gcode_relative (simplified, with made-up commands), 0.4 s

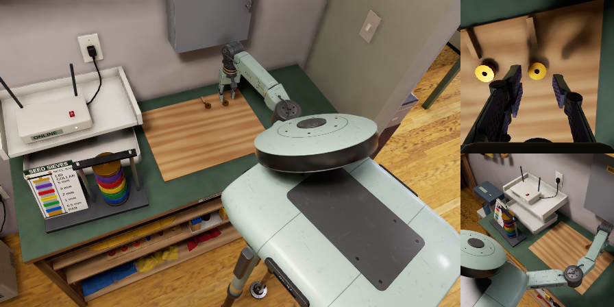R 768 -349 869, 0 0 -100, -43 -90 0, 42. Base. Camera -50 462 1975, 40 -44 -80, -64 -76 11

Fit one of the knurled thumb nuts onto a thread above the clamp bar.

G91 G1 X0.0 Y-0.2 Z-16.4
